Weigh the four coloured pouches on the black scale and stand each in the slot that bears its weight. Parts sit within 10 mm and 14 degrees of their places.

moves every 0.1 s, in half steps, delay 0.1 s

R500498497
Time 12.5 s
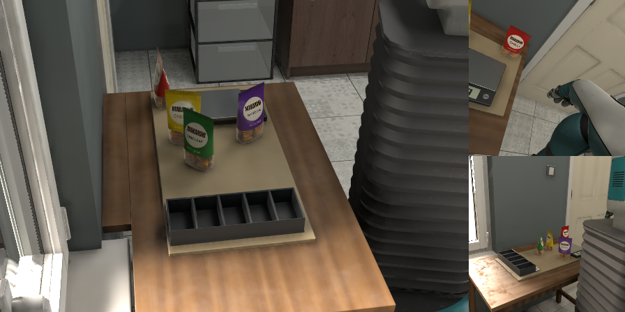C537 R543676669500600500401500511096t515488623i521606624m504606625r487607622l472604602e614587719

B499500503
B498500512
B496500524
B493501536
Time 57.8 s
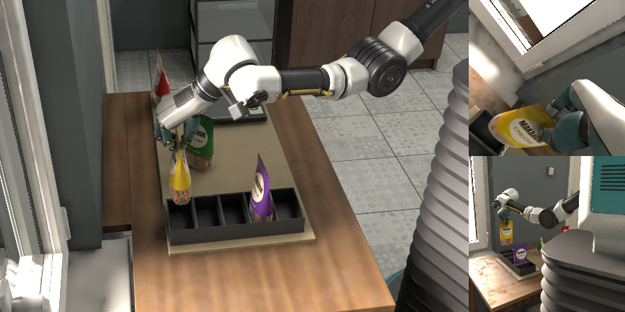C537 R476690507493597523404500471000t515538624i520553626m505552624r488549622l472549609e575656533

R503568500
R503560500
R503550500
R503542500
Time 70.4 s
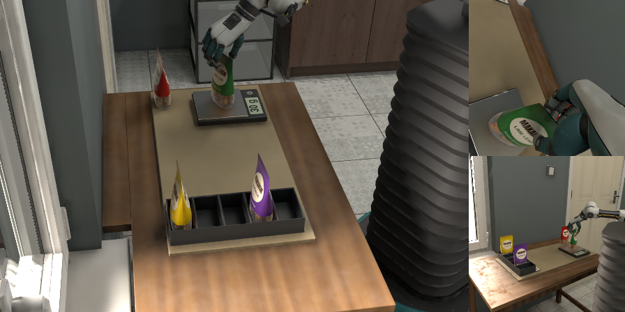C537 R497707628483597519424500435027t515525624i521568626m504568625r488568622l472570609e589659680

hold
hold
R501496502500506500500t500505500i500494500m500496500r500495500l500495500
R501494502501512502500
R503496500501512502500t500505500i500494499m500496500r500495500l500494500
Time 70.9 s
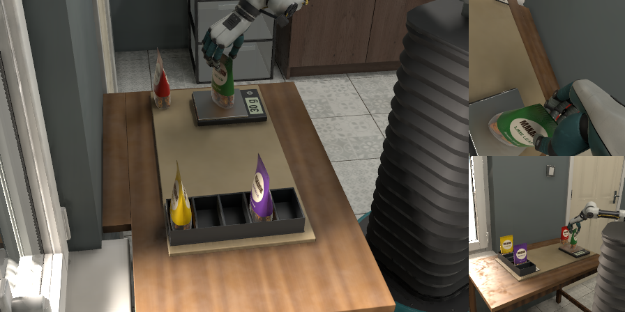C537 R497707628484597520424500435026t515526624i521567626m504567625r488567622l472569609e589660680

Rt500504500i500494499m500496500r500495500l500494500
Rt500504500i500495500m500496500r500495500l500494500
R502496499t500504500m500496500r500495500l500494500
Rt500504500i500496500m500496500r500495500l500494500
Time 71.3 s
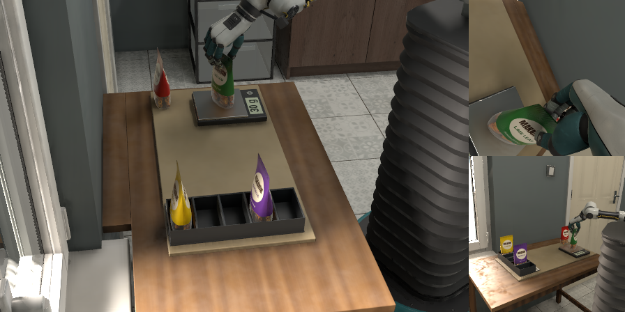C537 R497707628484597521420500440013t515532624i521558625m504562625r488560622l472561610e589661679

Rt500504500i500495500m500496500r500495500l500494500
Rt500504500i500495500m500496500r500495500
Rt500504500i500495500m500496500r500495500
Rt500499500i500500499m500496500
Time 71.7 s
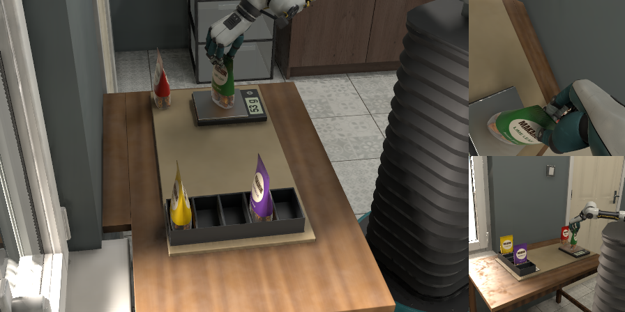C537 R497707628484597521420500439005t515536624i521555626m504557625r488555622l472554610e589661679

Ri500501499m500495500
Rt500505499i500496499m500501500l500496500
Rt501511497i500493499m500500499r500498499
Rt501516495i499490497m500499498r500498499
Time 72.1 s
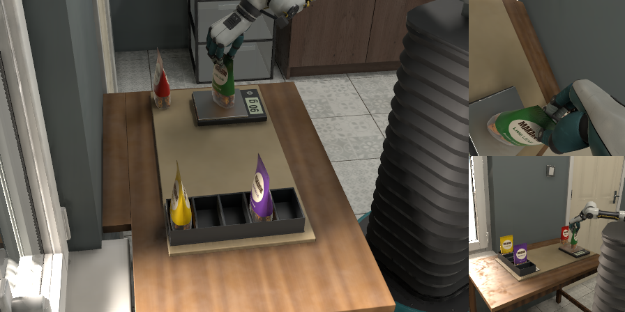C537 R497707628484596521420500439003t515536625i521554625m504552625r488551622l472553610e589661679

R502488496500502500500t501516494i499490496r500497499
R506468491500506500500i499490496
R513450478500514500500
R526442458500522500500t501515495i499489496
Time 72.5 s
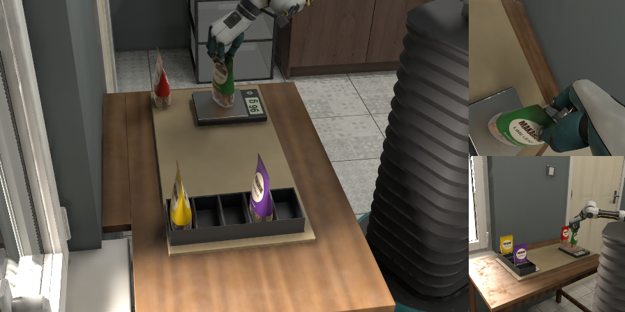C537 R497705628485597521419500441000t515538624i521553626m504552624r487550622l472550610e589661679

R543448440500530500500
R555454431500532500500
R563462430500532500500
R565466433502530499500
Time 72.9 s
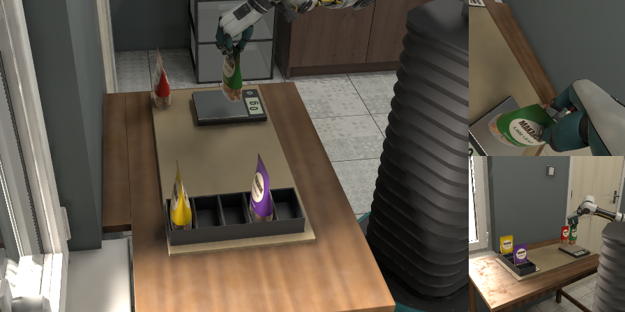C537 R505695618488597523410499456000t515538624i520553626m504552624r487550622l472549610e591671666

R562470443502526499500
R552476456502520499500
R532484473
R516492488502504499500
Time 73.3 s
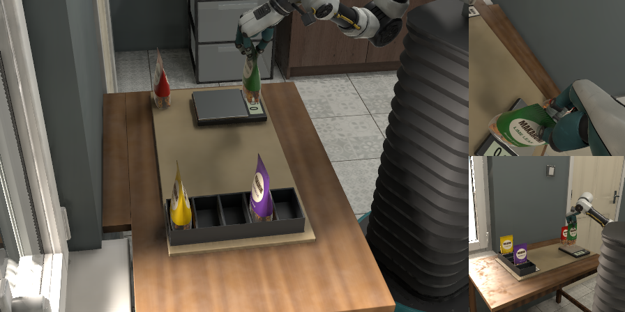C537 R516689607493597524404500473000t515538624i520553626m504552624r487550622l472549610e600683639

R505496496
hold
hold
hold
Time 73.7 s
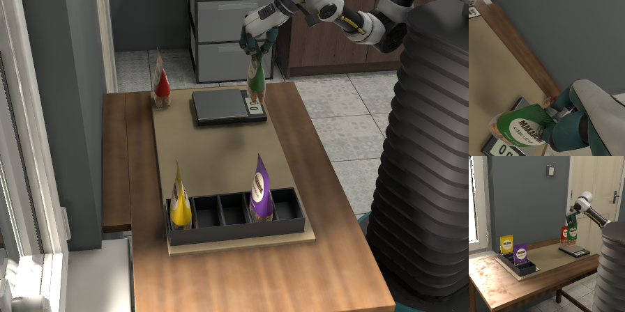C537 R518689606494597525403500474000t515538624i520553626m504552624r487550622l472549610e602684634

B502505500
B507513500
B512524500
B516533500
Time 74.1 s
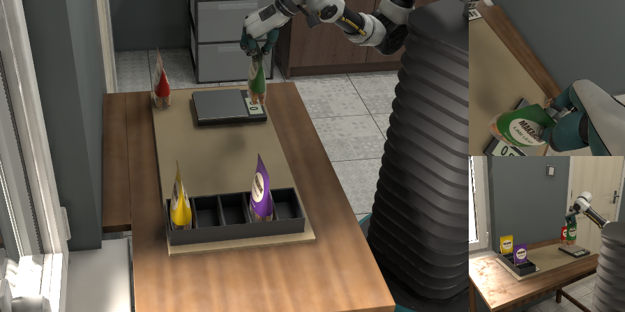C537 R519689603493597525403500474000t515538624i520553626m504552624r487550622l472549610e602684631

Rt501514495i500488495m500499500 B520542499
B524548499
B527554500
B529559500
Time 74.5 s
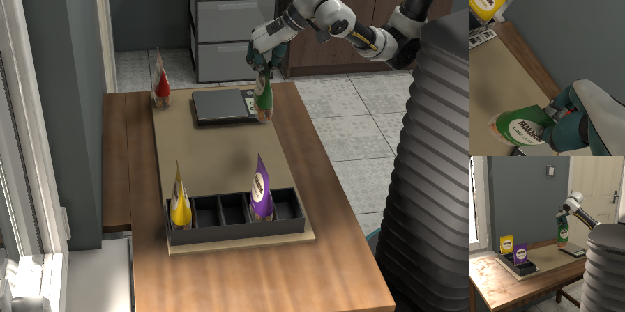C537 R522688582493597525403500474000t515538624i522552626m504552624r487550622l472549610e605684613

B531562499
B531563499
B531563500
B529560500
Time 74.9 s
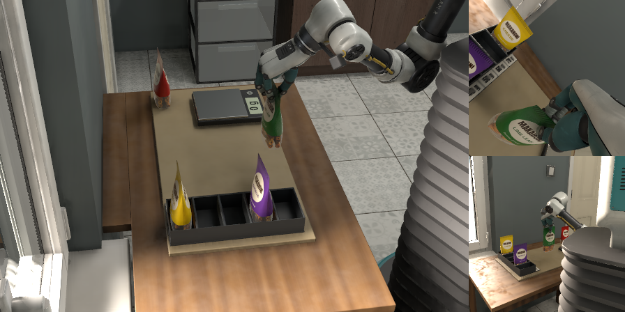C537 R526689558494597525403500475000t515538625i522552626m504552624r487550622l472549610e610684585

B528556500
B525550499
B521543499
B517535500
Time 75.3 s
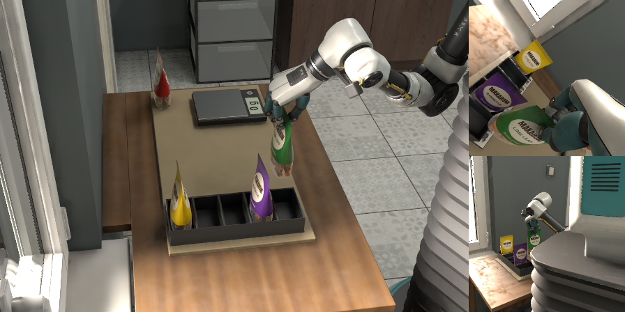C537 R530689529494597525403500475000t515538625i522552626m504552624r487550622l472549610e613684560

B513526500
B509517500
B504507500
hold
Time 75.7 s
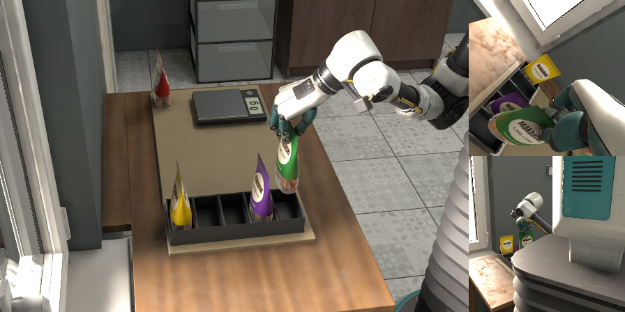C537 R532689518494596526403500475000t515538625i522552626m504552624r487550622l472549610e616684547

hold
hold
hold
hold
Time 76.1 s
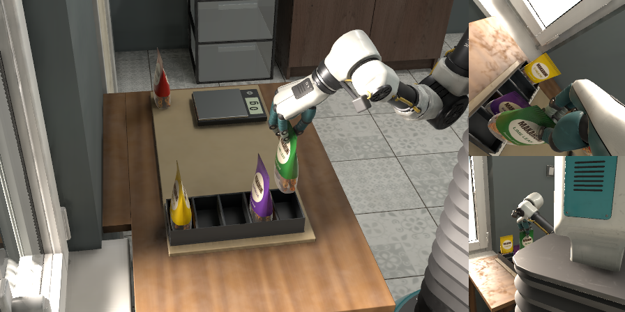C537 R532689519494597525403500475000t515538625i522552626m504552624r487550622l472549610e616684547

Ri498488495l501500500
hold
hold
R505516496499504498500
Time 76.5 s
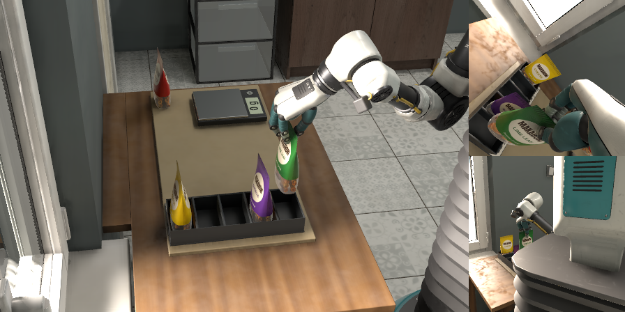C537 R532689518494597525403500475000t515538625i522552626m504552624r487550622l473550610e616684546

R507538492498508497500
R507560492
R504566495499504498500
R504566499
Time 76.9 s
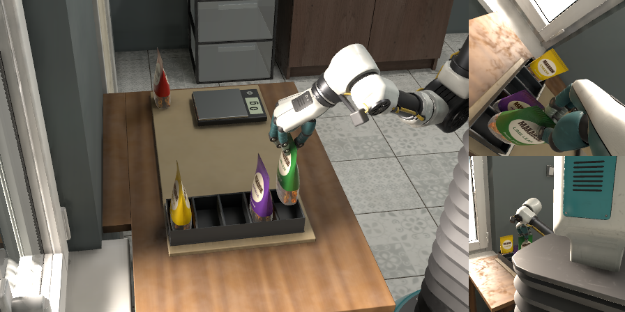C537 R533697517496597524402502478000t515538625i522552626m504552624r487550622l473550610e619685545

R502558499
R502554499
R502544499
R504528499
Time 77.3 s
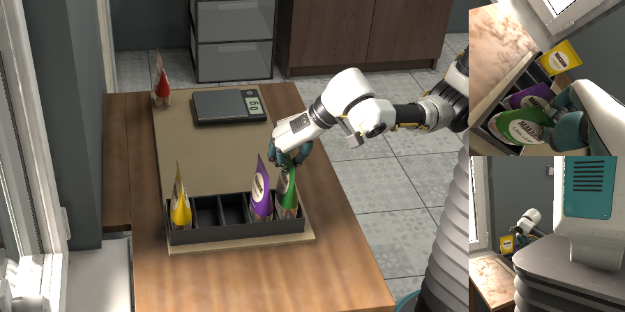C537 R533709517497597524402502479000t515538625i522552626m504552624r487550622l473550610e624686547

hold
R502498499
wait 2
Rt500507498i499494498r500499499
R502498499500502500500t500501500i500500501r500499500
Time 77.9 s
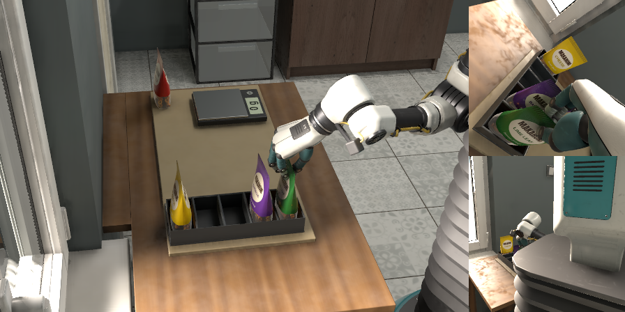C537 R533712517497597524402502479000t515538625i522552626m504552624r487550622l473550610e626686547

Rt500498500i500502500m500502500r500502500l500502500
Rt500496500i500504500m500505500r500505500l500505500
Rt500490499i500513499m500511500r499515500l500512500
R502492499t500485499i500518499m500514501r500517500l499517500
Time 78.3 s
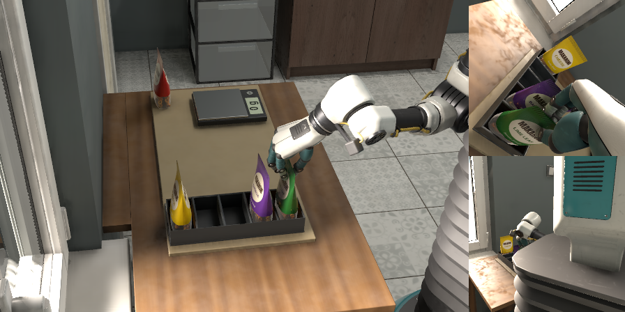C537 R533712517497597524402502480006t515534625i522555626m504555624r487553622l473553610e626686547

R502474499500498500500t500491499i499513499m500512501r501511500l500513500
R499452498t500496500i499505500m500507501r501507500l501508500
R494434502t500501500l500506500
R483426508
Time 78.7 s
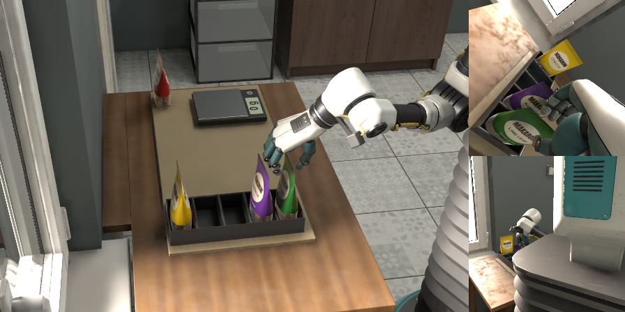C537 R533706518497597524402502479031t515523624i521570625m504569625r488569622l473568610e624686547

R457432520500498500500
R428444531501498502500
R408466537
R400486537501498502500
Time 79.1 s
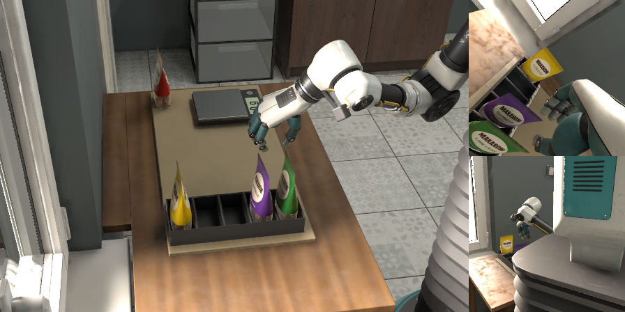C537 R523695522496597524403502478030t515524624i521569625m504569625r488570622l473572610e612682552

R395502537
R396510535500498503500
R398514537500498503500
R398514541
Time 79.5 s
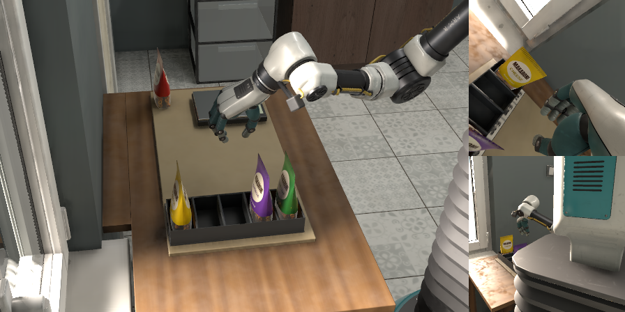C537 R502696529496597525403502477030t515524624i521569625m504569625r488570622l473572610e596675558

R399512546500498503500
R402510549501498504500
R406506555
R418502557501498504500
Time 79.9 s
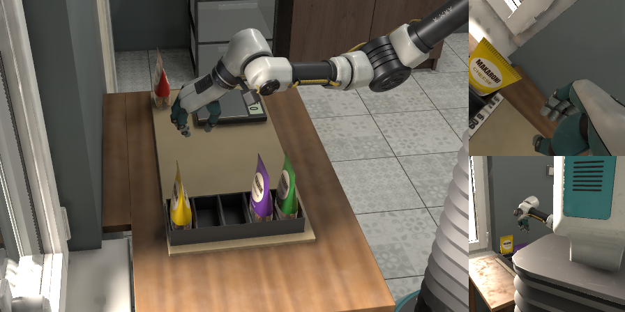C537 R482699539495597525403501476030t515524624i521569625m504569625r488570622l473572610e584667556

R437498550
R458498537501498502500
R479498518501498502500
hold
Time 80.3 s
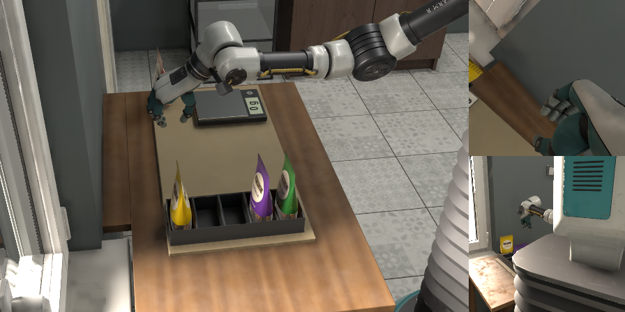C537 R469699548494597525403501475030t515524624i521569625m504569625r488570622l473572610e575659553

hold
hold
R504496499
hold
hold
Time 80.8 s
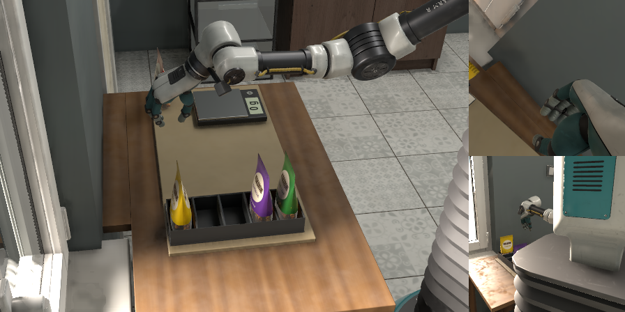C537 R469699548493597525403500474030t515524624i521569625m504569625r488570622l473572610e575658553

B500499500
B498496500
B496491500
B493486500
B491481500
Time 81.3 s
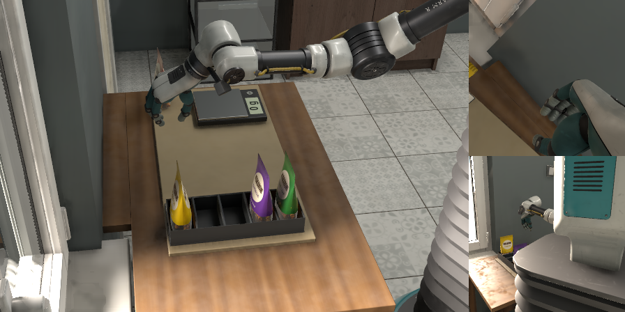C537 R469699549493597525403500474030t515524624i521569625m504569625r488570622l473572610e574658555

B489477501
B488473501
B486470500
B484466500
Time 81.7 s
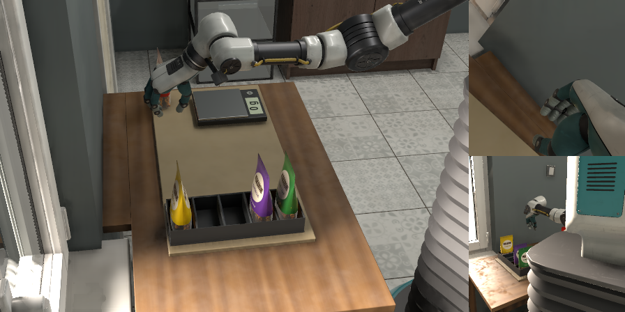C537 R467699560493597525403500474030t515524624i521569625m504569625r488570622l473572610e572658565

B483463501
B482461501
B481459500
B480457500
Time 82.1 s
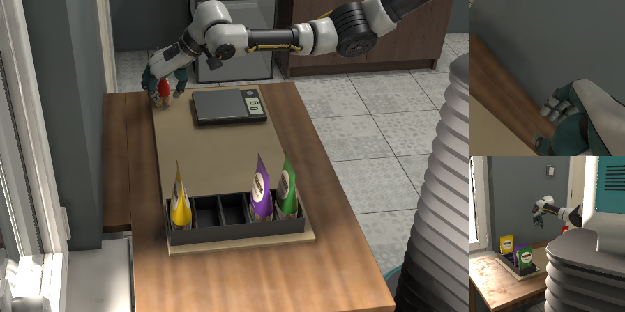C537 R464699575493597525403500474030t515524624i521569625m504569625r488570622l473572610e569658581

B480456501
B479456501
B480457500
B480457500
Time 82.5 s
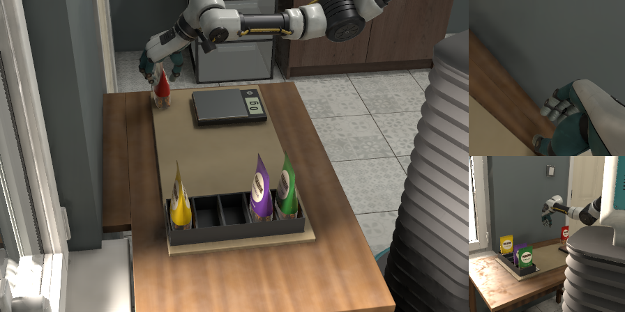C537 R460699595493597525403500474030t515524624i521569625m504569625r488570622l473572610e566658600

B481458501
B481460501
B483463500
B484465500
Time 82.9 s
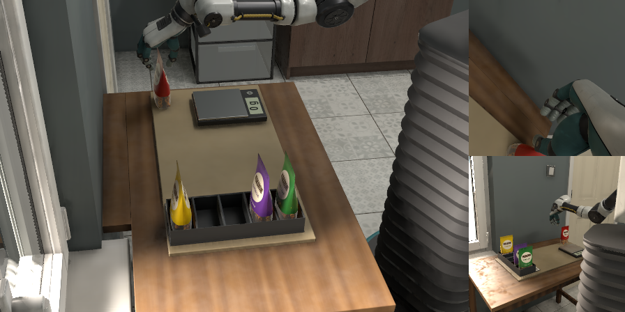C537 R457699613493597525403500474030t515524624i521569625m504569625r488570622l473572610e562658619

B486469501
B487473501
B489477500
B491481500
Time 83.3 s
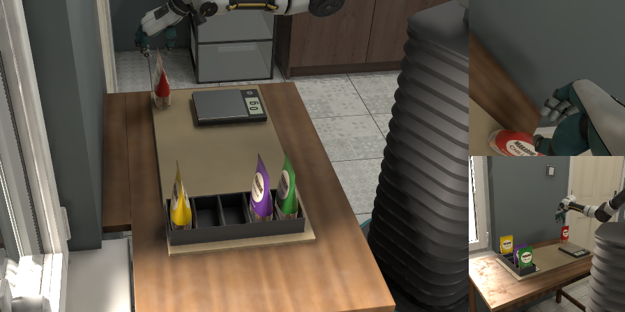C537 R454699628493597525404500474030t515524624i521569625m504569625r488570622l473572610e559658633

B494486500
B496490500
B498495500
hold
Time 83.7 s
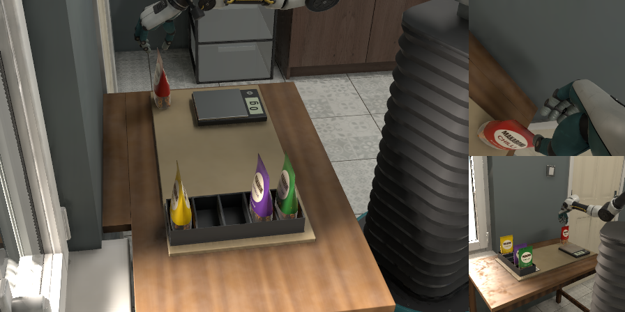C537 R453699635493597525404500474030t515524624i521569625m504569625r488570622l473572610e558658640

hold
hold
hold
hold
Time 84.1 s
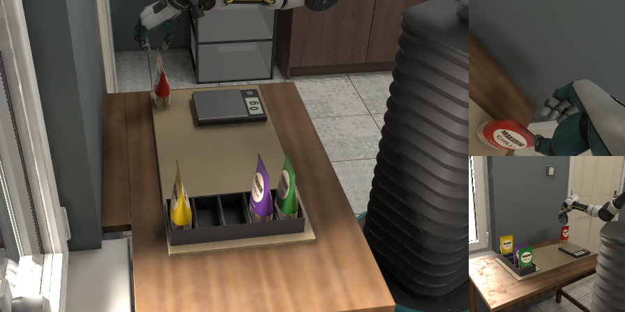C537 R452699634493597525404500474030t515524624i521569625m504569625r488570622l473572610e558658641

hold
hold
R510508507500502500500t500502500i500498500m500498500r500497500l500498499
R517522512t500504500i500495500m500496500r500494500l500495499
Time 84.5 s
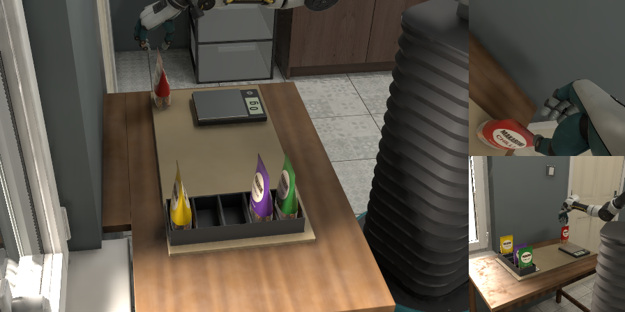C537 R452699635493597525404500474030t515524624i521569625m504569625r488570622l473572610e558658641

R517544512m500496500l500495500
R509552506t500504500i500495500m500496500r500494500l500495500
R506554501i500495500m500496500r500494500l500495500
R502540499t500503500i500495500m500496500r500494500l500495500
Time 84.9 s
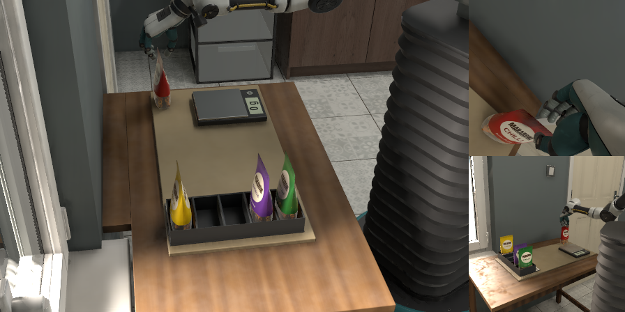C537 R454705637494597525403500475022t515528624i521565625m504565625r488565622l473567609e560660642

R502522499t500503500i500495500m500496500r500494500l500495500
Rt500503500i500495500m500496500r500494500l500495500
Rt500503500i500495500m500496500r500494500l500495500
Rt499504500i500494500m500495500r500495499l500495500
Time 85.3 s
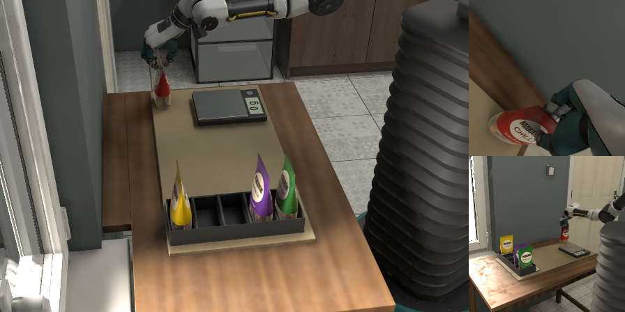C537 R454713637494597525403500475012t516532624i521558626m504560625r488556622l472560609e560661640

Rt499504500i500494500m500495500l500495500
Rt500504500m500495500l500496500
R504496499t500499500i500499499m500495500r500499500
Rt501505498i500496498m500500499r500496500l500496500
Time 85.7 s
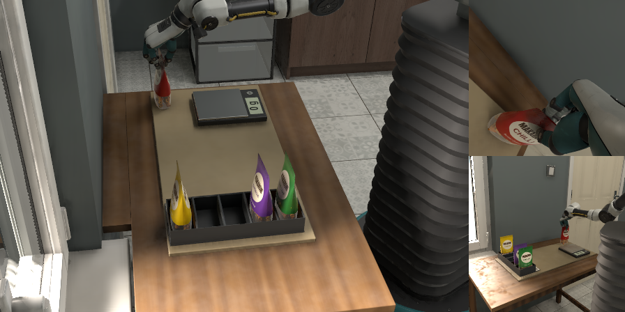C537 R454713637494597525403500475004t515535624i521553626m504554625r488552621l472554609e560661640

Rt501511497i499493498m500500499l500496500
R503496500t502516495i499492497m500500498
Rt501514495i499491496m500499499
Rt501514496i499489496m500498500r501497499l500499500
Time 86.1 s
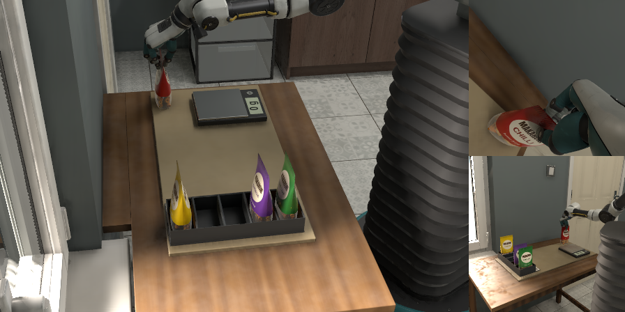C537 R454713637494597525403500475001t515536624i521553626m504552624r487549622l472550609e560661640

hold
Rt501513496
R504496502
hold
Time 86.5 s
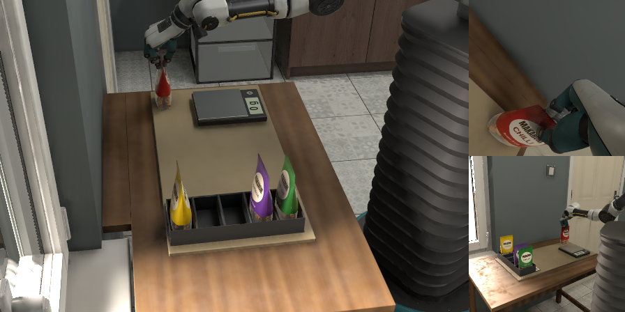C537 R454713637494597525403500475000t515537624i520552626m504551624r488549622l472549609e560661640

hold
hold
R508476497500498500500
R515454496500494500500
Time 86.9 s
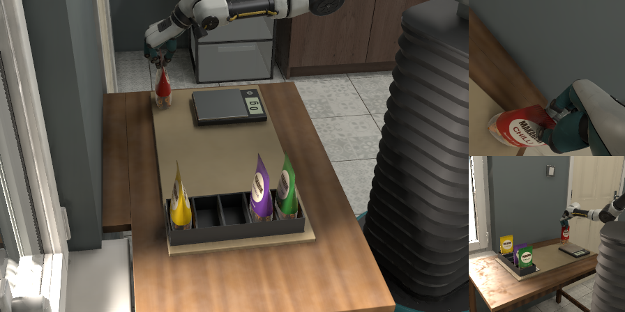C537 R455713637494597525403500474000t515537624i520552626m504551624r488549622l472549609e560661640

R528436494501486502500
R546434491500480500500
R564440485500476500500
R578450481499474498500
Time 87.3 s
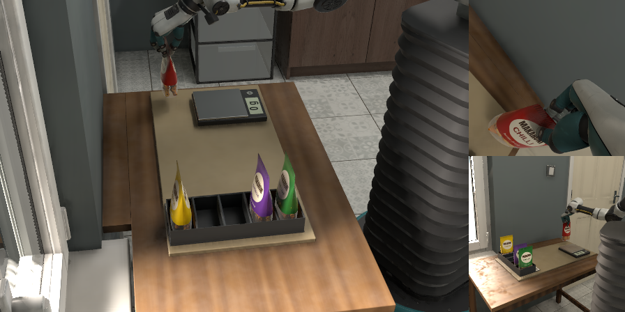C537 R461702636491597524406500465000t515537624i520552626m504551624r488549622l472549609e564662649

R595466476499470498500
R608478474499466498500
R615496473499464498500
R616508475499466498500
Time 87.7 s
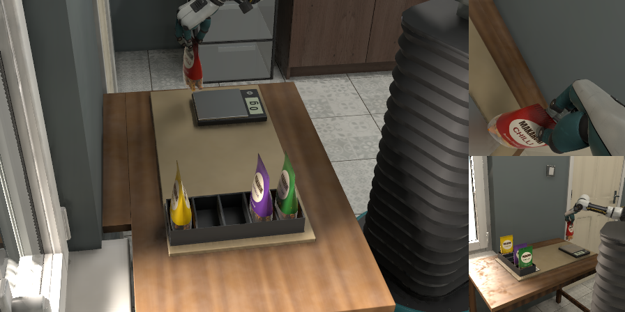C537 R479697631485596522416500446000t515537624i520552626m504551624r488548622l472549609e574661669

R600514480498472497500
R574512485498482497500
R540508490499490498500t500513495m500499499
hold
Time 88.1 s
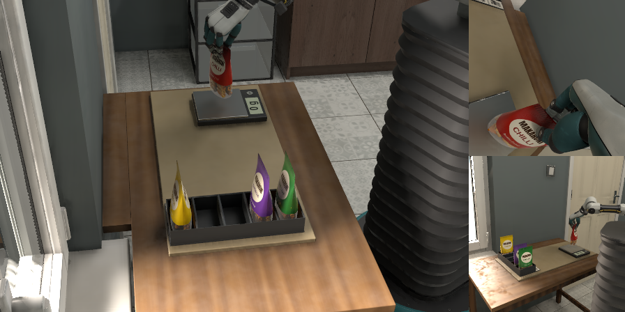C537 R495699628483597519425500434000t515537624i520552626m504551624r488548622l472549609e583651686

hold
R499496498500500497500
hold
hold
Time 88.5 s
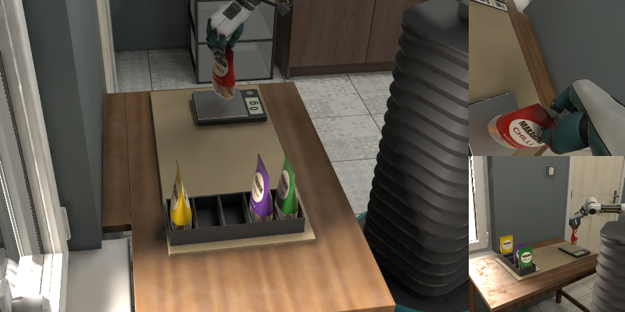C537 R497700628484597519426501432000t515537624i520552626m504551624r488548622l472549609e583650688

hold
hold
hold
R500498497
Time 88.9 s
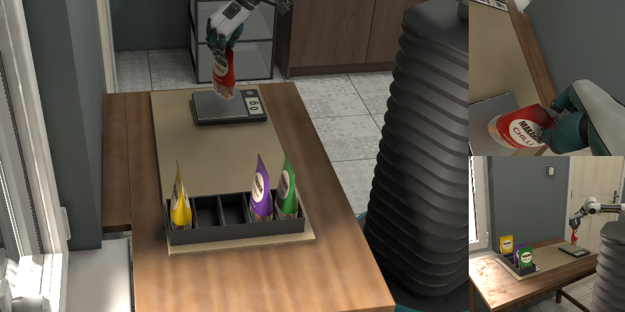C537 R497700628484597519426501432000t515537624i520552626m504551624r488548622l472549609e583650687

hold
hold
hold
R502510499497500502500
R502524499495500504500
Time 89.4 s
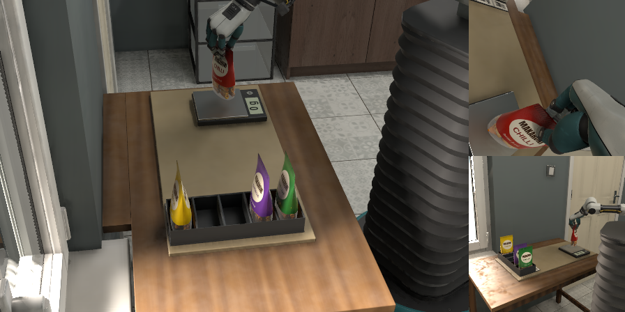C537 R497700627484597519426501432000t515537624i520552626m504551624r488548622l472549609e583650687

R503534500
R502530499498500501500
R502516499498500501500
R502504499t499513496i500490496
